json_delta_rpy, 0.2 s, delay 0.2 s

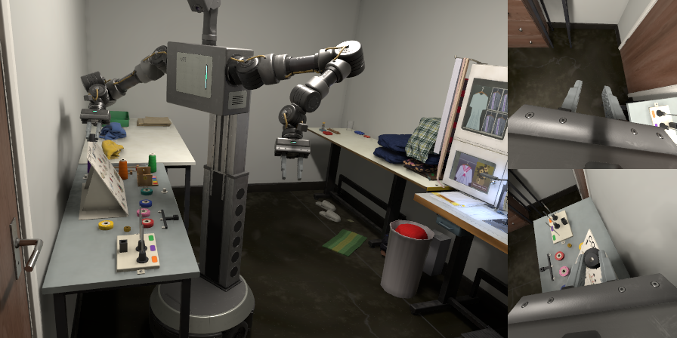R 476 -215 324, 48 52 -71, 73 -69 -1, 24. L 289 630 356, 49 41 -77, 64 -77 0, 38. Base. Camera 1299 1232 750, -76 -57 -31, -62 78 9

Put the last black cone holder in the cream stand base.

{"right": {"position": {"x": 5.3, "y": 46.4, "z": -15.5}, "rotation": {"roll": -1.1, "pitch": 0.9, "yaw": 2.2}, "grip": 0.14}}
